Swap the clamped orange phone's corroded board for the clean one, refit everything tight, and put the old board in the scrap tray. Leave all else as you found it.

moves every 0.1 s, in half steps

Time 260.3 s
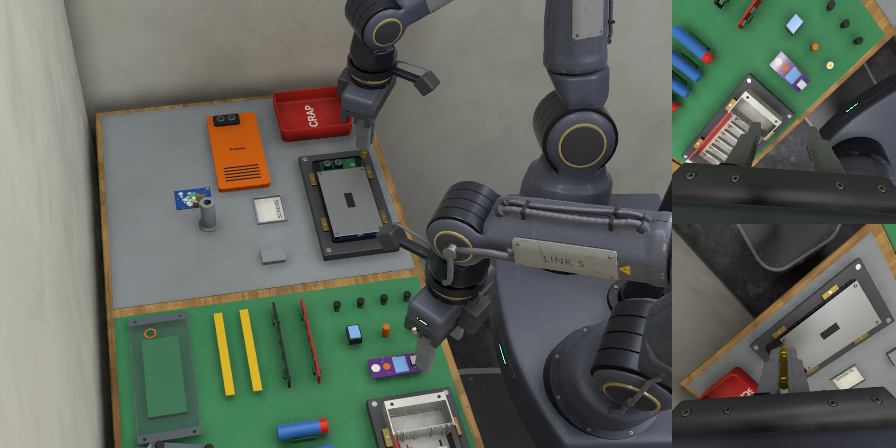C548 R523746513500600500470500405007e589656541 L544739414500600500564500577053e611655382

R503510501500478500500
R502508499500544500500
R502506499500596500500
R502506499500622500500
R500506500500626500500
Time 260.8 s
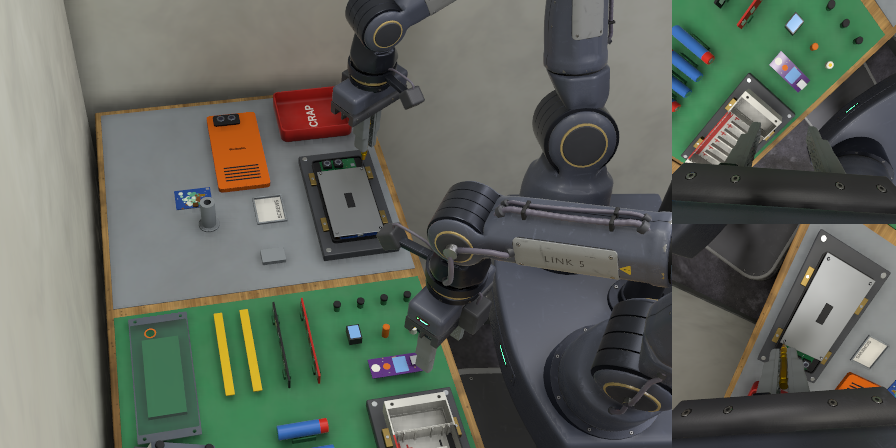C548 R523746512500600500421500439007e589656541 L544739414500600500564500577053e611655382

R500506500500626500500
R500506500500628500500
R498506501500626500500
R498506501500628500500
R499506503500628500500
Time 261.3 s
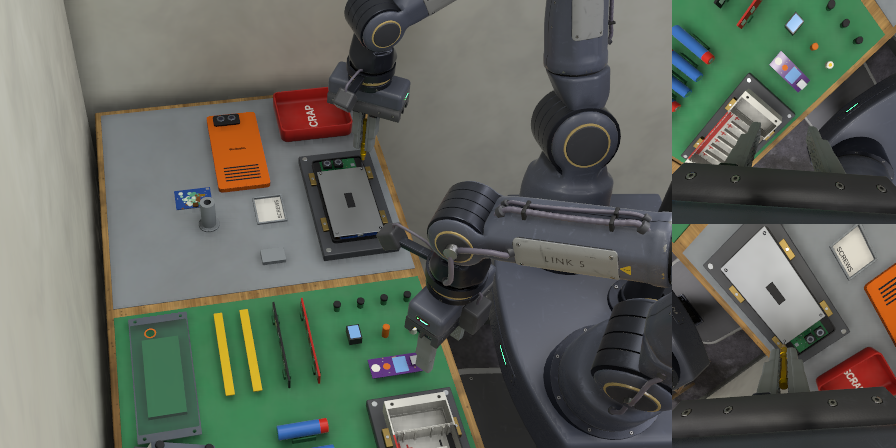C548 R523746512500600499411500545007e588655540 L544739414500600500564500577053e611655382

R499506503500626500500
R499506503502628499500
R501506504502626499500
R502506503502626499500
R502506503500628500500
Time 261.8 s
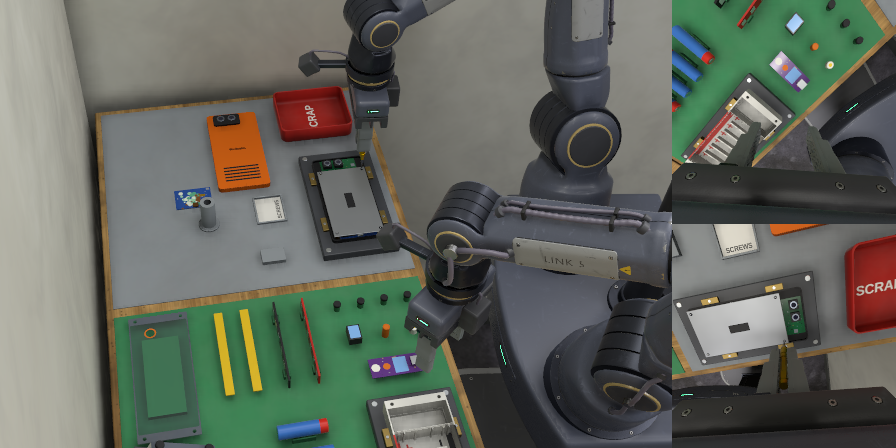C548 R522746512500600500500500600007e588655539 L544739414500600500564500577053e611655382

R502506503500630500500
R504506502500630500500
R504506502502626499500
R504506502502628499500
R504506502500628500500
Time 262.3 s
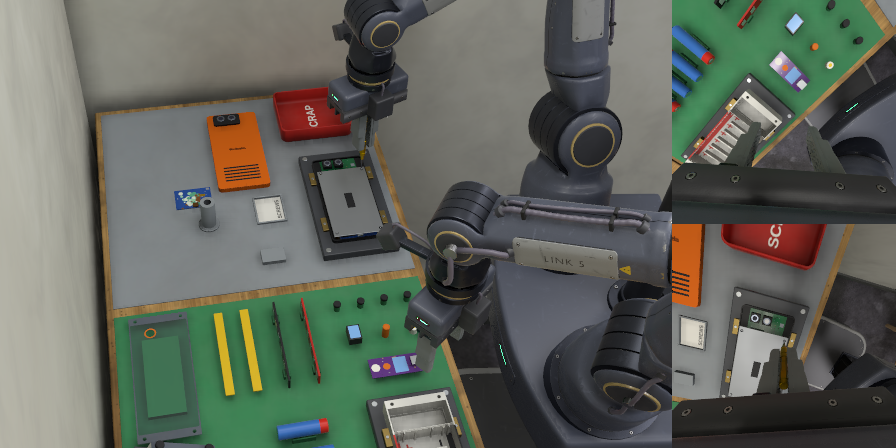C548 R522746513500600500591500543007e589655538 L544739414500600500564500577053e611655382

R506506501500630500500
R506506501500628500500
R504506499499630498500
R504506499499630498500
R504506499500618500500
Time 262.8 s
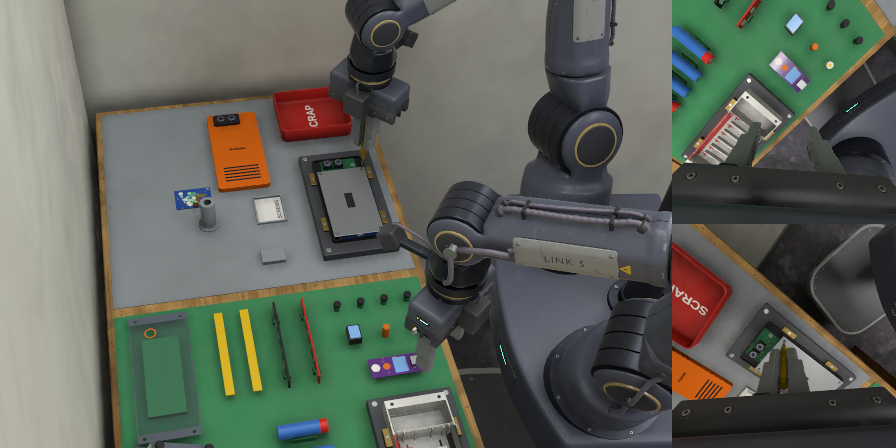C548 R523746513500600500578500437007e589655537 L544739414500600500564500577053e611655382

R504506499500576500500
R503506501500534500500
hold
hold
hold
R503500501
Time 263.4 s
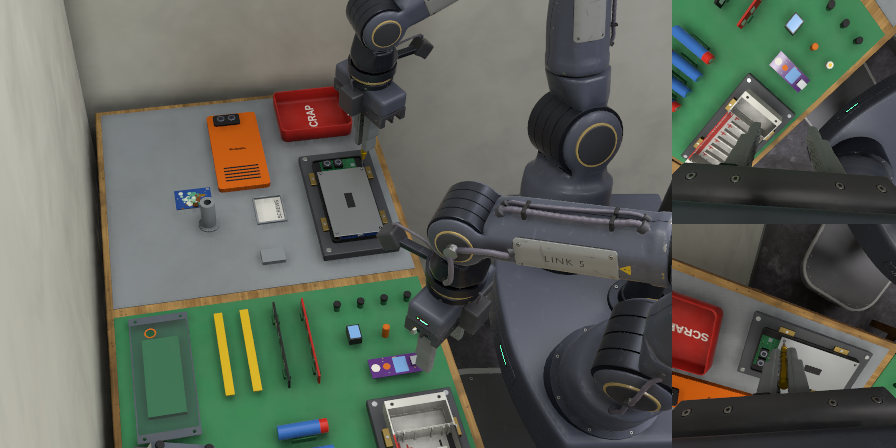C548 R523746513500600500561500421007e589654537 L544739414500600500564500577053e611655382

R503494501500492500500
R502494499500450500500
R500494500500406500500
R500498500500382500500
R499500503500378500500
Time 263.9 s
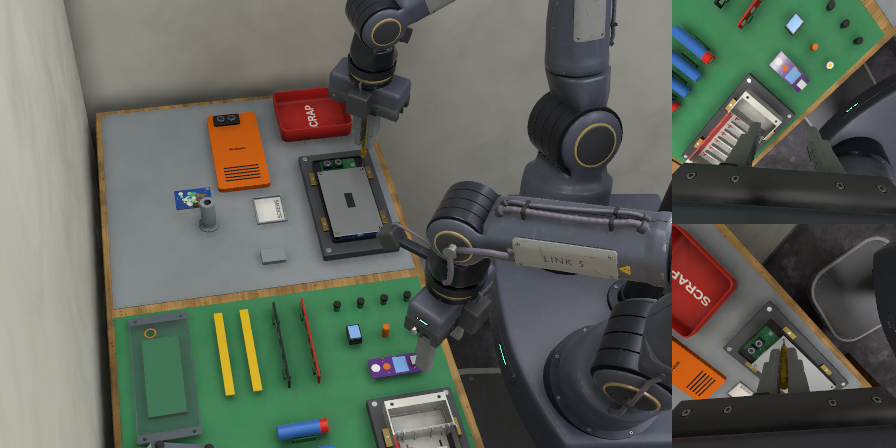C548 R523746513500600500594500465007e590655538 L544739414500600500564500577053e611655382

R500500500500376500500
R500498500500374500500
R500498500500376500500
R500498500500374500500
R501498497500374500500
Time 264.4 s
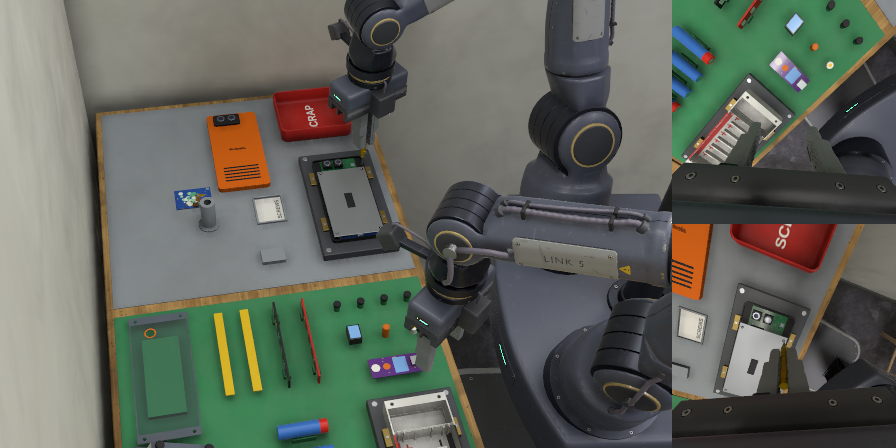C548 R522746513500600500573500569007e589655538 L544739414500600500564500577053e611655382

R501498497500374500500
R502500499500374500500
R502500499500376500500
R503500498500374500500
R502498499500376500500
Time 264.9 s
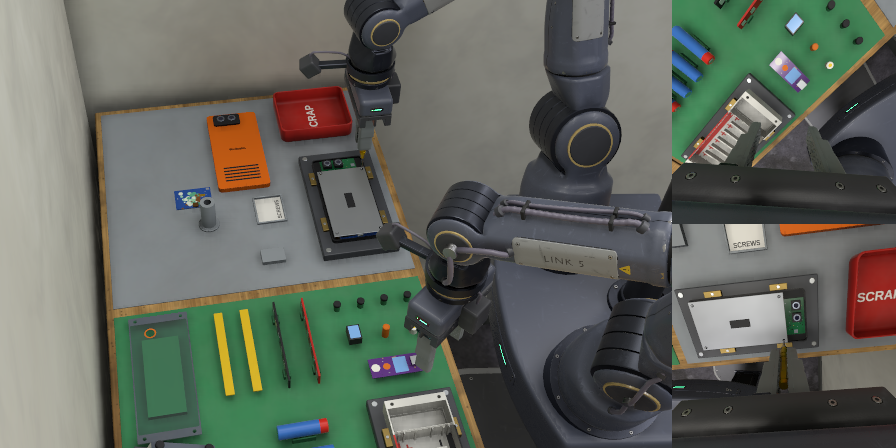C548 R522746512500600500470500595007e589655539 L544739414500600500564500577053e611655382

R502498499500374500500
R503498501500374500500
R504500499500374500500
R504500499500376500500
R504498499500374500500
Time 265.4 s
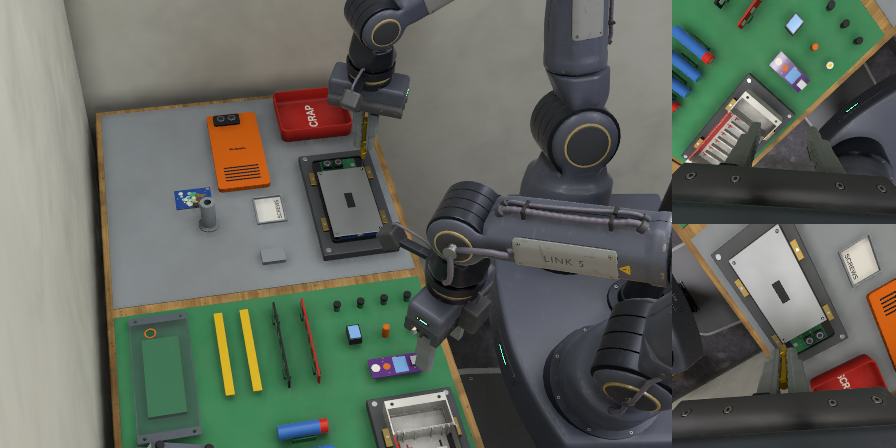C548 R523746512500600500401500513007e589655540 L544739414500600500564500577053e611655382

R503498501500378500500
R503498501501374502500
R503500501500372500500e499504510
R504498499500374500500
R504500502500384500500
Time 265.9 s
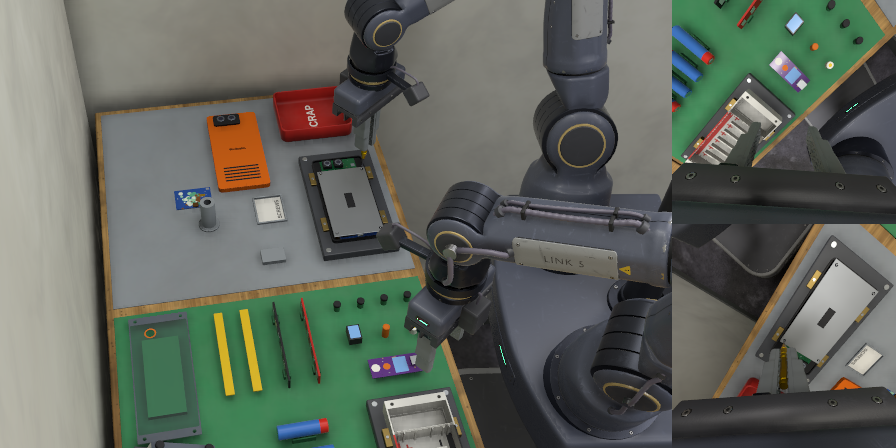C548 R523746512500600500444500417007e589656541 L544739414500600500564500577053e611655382

R503504501498424501500
R501510502498478501500
R502508499500544500500
R502506499500596500500
R500506500500622500500
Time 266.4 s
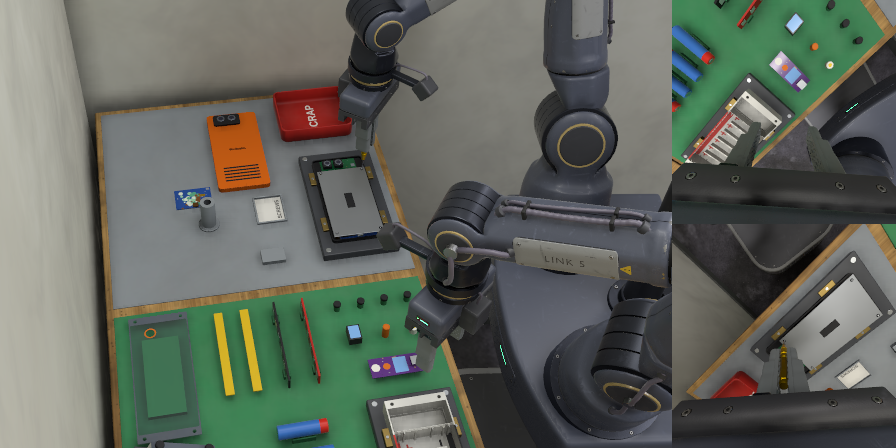C548 R523746512500600500455500411007e589656541 L544739414500600500564500577053e611655382

R500506500500628500500
R500506500500626500500
R500506500500628500500
R500506500500628500500
R498506501500626500500
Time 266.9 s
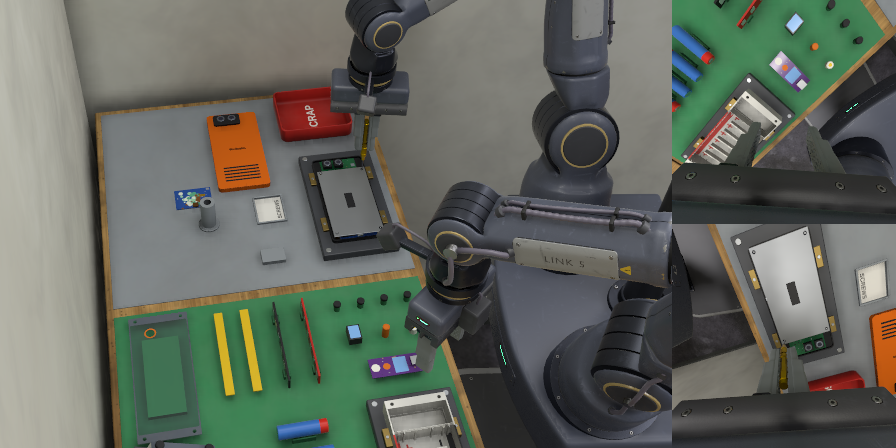C548 R523746512500600500401500512007e589656540 L544739414500600500564500577053e611655382

R499506503500630500500
R499506503500630500500
R501506502500628500500
R501506502500626500500
R502506503500626500500
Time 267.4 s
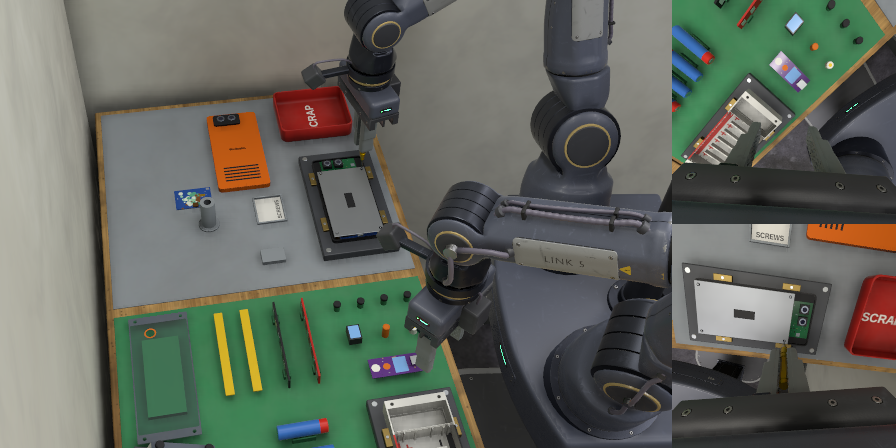C548 R522746512500600500469500595007e588655539 L544739414500600500564500577053e611655382

R502506503500626500500
R502506503500628500500
R502506503499626498500
R504506502499628498500
R504506502500628500500
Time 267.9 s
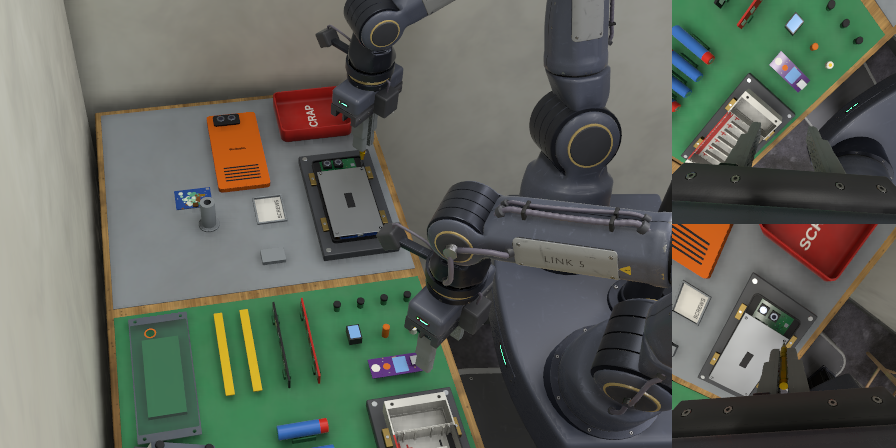C548 R522746513500600500572500570007e589655539 L544739414500600500564500577053e611655382

R506506501502626499500
R506506501500626500500
R504506499500630500500
R504506499499628498500
R504506499499630498500
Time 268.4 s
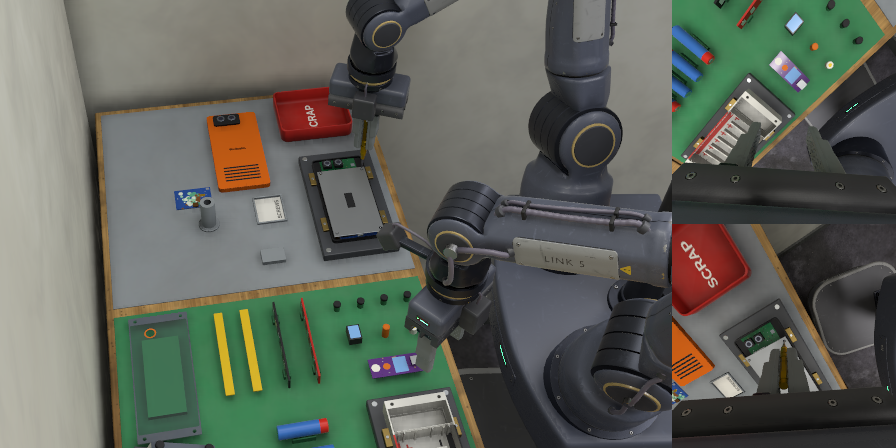C548 R523747513500600500594500466007e589655538 L544739414500600500564500577053e611655382

R504506499500620500500
R504506499500580500500
hold
hold
hold
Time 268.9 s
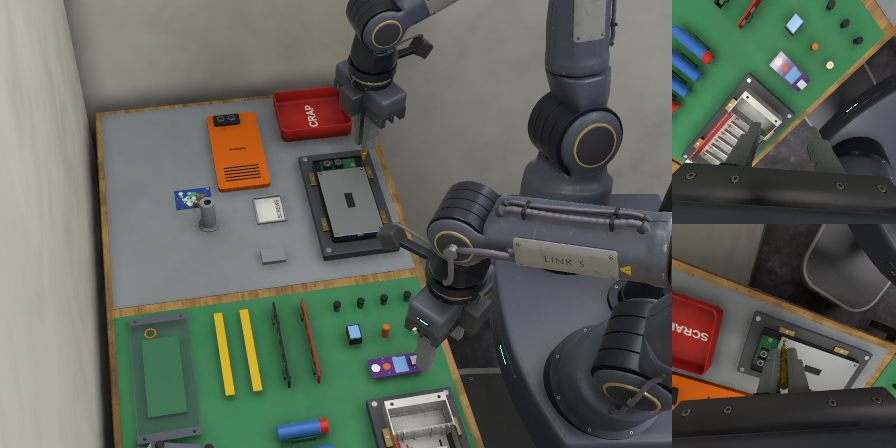C548 R523747513500600500561500421007e590655538 L544739414500600500564500577053e611655382

R502500499
R502494499500494500500
R502494499500452500500
R501496502500406500500
R501498502500380500500
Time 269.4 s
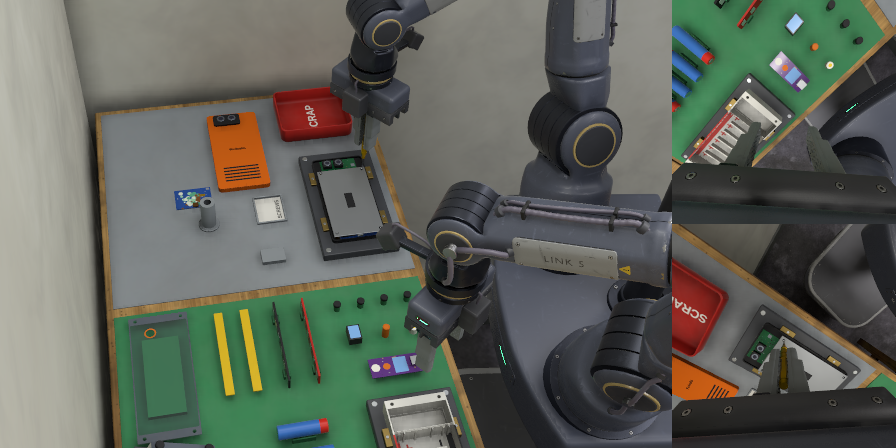C548 R523746513500600500584500446007e590655538 L544739414500600500564500577053e611655382

R500498500500376500500
R500498500500374500500
R500500500500376500500
R500498500500374500500
R500498500500376500500
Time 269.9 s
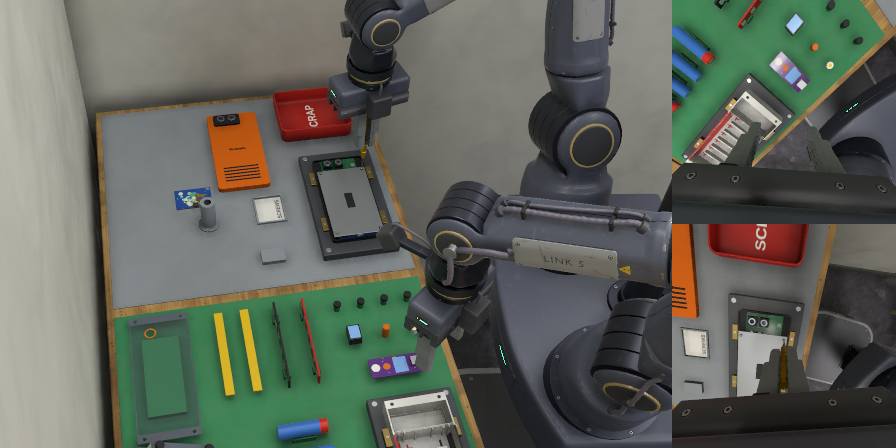C548 R522746513500600500585500552007e589655538 L544739414500600500564500577053e611655382

R502498499500378500500
R502500499500376500500
R502500499500374500500
R501500497500372500500
R501498497500376500500
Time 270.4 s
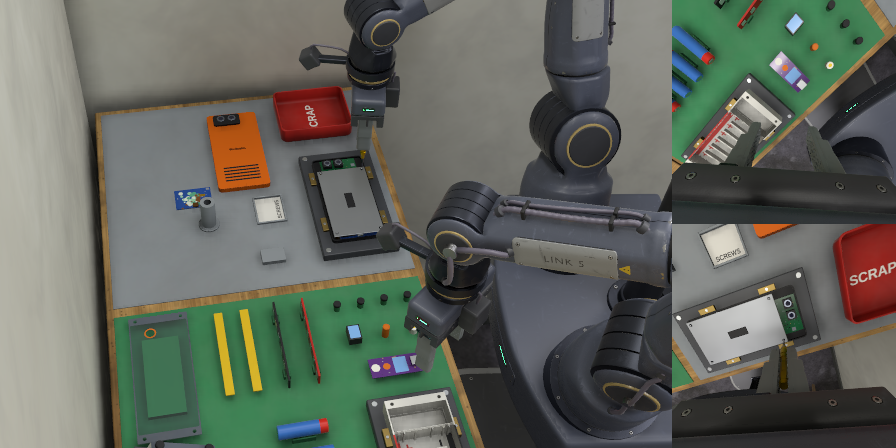C548 R522746512500600500491500600007e589655539 L544739414500600500564500577053e611655382

R502498499500376500500
R504498499500376500500
R504500499500374500500
R504498499500374500500
R503500501500374500500
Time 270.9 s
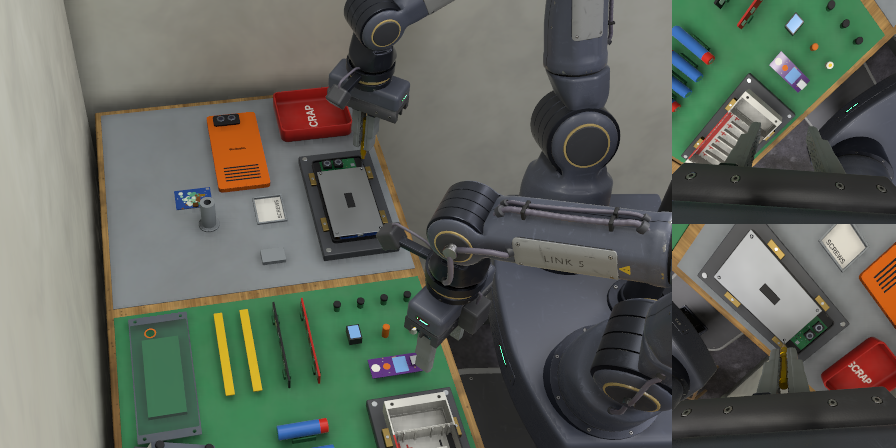C548 R523746512500600500406500535007e589656540 L544739414500600500564500577053e611655382

R503498501500376500500
R503500501500374500500
R504498499498374501500
R503498501498376501500
R503498501500374500500
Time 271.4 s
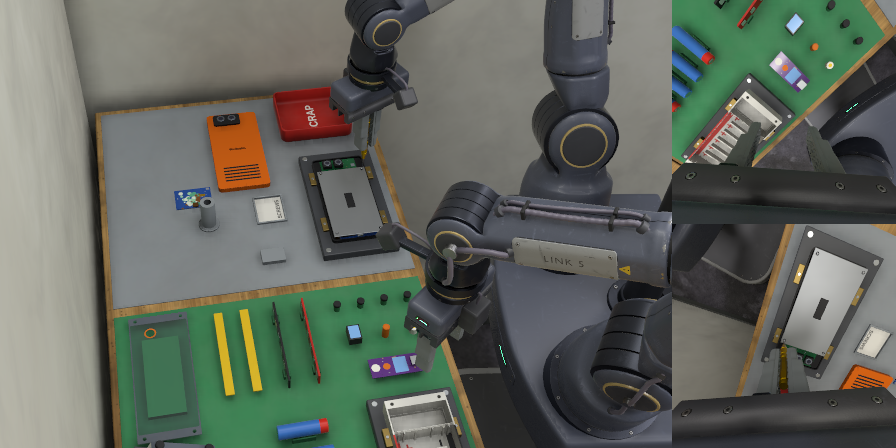C548 R523746512500600500427500432007e589656541 L544739414500600500564500577053e611655382

R503500501501382502500
R503506501500424500500
R503510501500478500500
R502508499500544500500
R502506499500596500500
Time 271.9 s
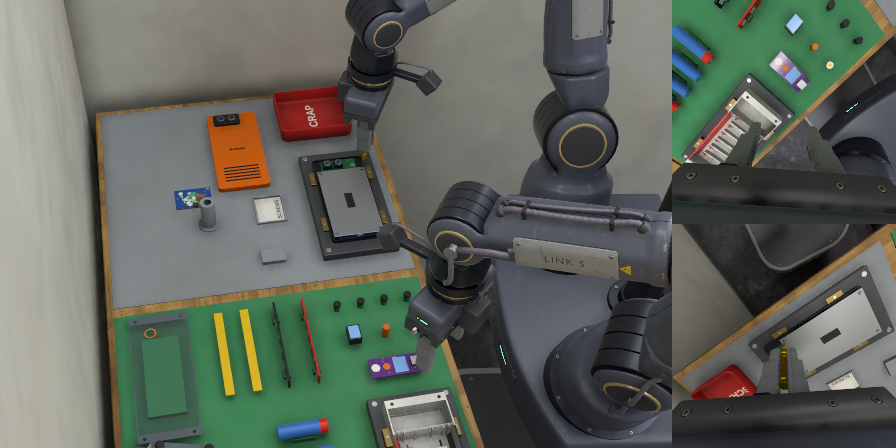C548 R523747512500600500463500407007e588656541 L544739414500600500564500577053e611655382

R500506500500622500500
R500506500500628500500
R500506500500628500500
R500506500500626500500
R500506500500628500500
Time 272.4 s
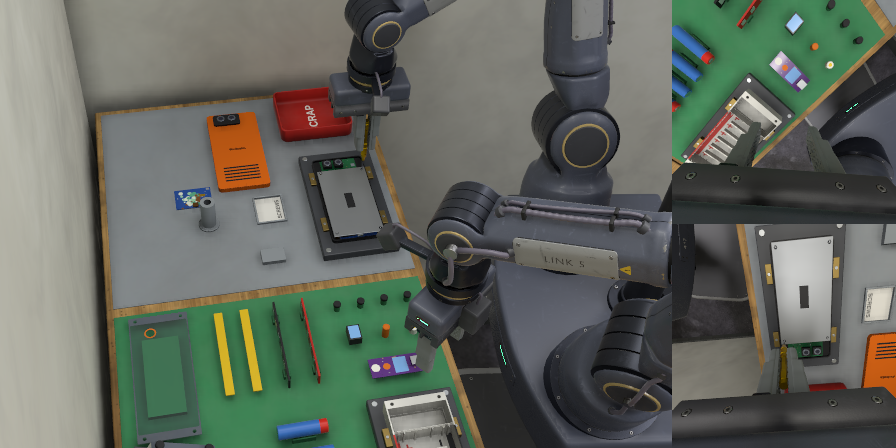C548 R523747512500600500400500490007e588656540 L544739414500600500564500577053e611655382

R499506503500628500500
R499506503500630500500
R501506502500630500500
R501506502502626499500
R502506503502626499500
